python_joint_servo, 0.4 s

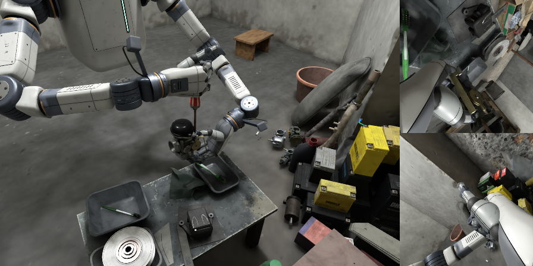R joints 53 28 -66 94 134 -33 13, 384 133 633, -59 81 -6, 81 59 0, 0, tips 67 94 80, 22 42 70, 5 41 71, -11 37 69, -29 45 73. L joints 27 28 -34 57 109 -77 64, 428 64 403, -16 -96 23, -16 25 95, 50, tips 12 -14 124, 23 -70 125, 6 -87 125, -17 -85 121, -26 -73 108. Torso joints 157. Camera 901 -217 916, -64 42 -64, 56 83 -2
right.servo_j([0.921, 0.491, -1.155, 1.644, 2.337, -0.572, 0.228])
right.gripper.move(0.000)
right.move_thumb(0.067, 0.094, 0.080)
right.move_index(0.022, 0.042, 0.070)
right.move_middle(0.005, 0.041, 0.071)
right.move_ring(-0.011, 0.037, 0.069)
right.move_little(-0.029, 0.045, 0.073)
left.servo_j([0.474, 0.497, -0.586, 0.994, 1.903, -1.342, 1.114])
left.gripper.move(0.050)
left.move_thumb(0.012, -0.014, 0.124)
left.move_index(0.023, -0.070, 0.125)
left.move_middle(0.006, -0.087, 0.125)
left.move_ring(-0.017, -0.085, 0.121)
left.move_little(-0.026, -0.073, 0.108)
torso.move(0.157)

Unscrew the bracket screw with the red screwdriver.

right.servo_j([1.246, 0.565, -1.681, 1.925, 2.361, 0.314, 0.413])
right.move_thumb(0.064, 0.096, 0.080)
right.move_index(0.022, 0.043, 0.067)
right.move_middle(0.005, 0.042, 0.067)
right.move_ring(-0.011, 0.038, 0.065)
right.move_little(-0.029, 0.044, 0.073)
left.servo_j([0.286, 0.565, -0.515, 1.254, 1.905, -1.089, 1.260])
left.gripper.move(0.035)
left.move_thumb(0.016, -0.040, 0.120)
left.move_index(0.020, -0.055, 0.121)
left.move_middle(0.005, -0.070, 0.122)
left.move_ring(-0.009, -0.077, 0.120)
left.move_little(-0.034, -0.072, 0.109)
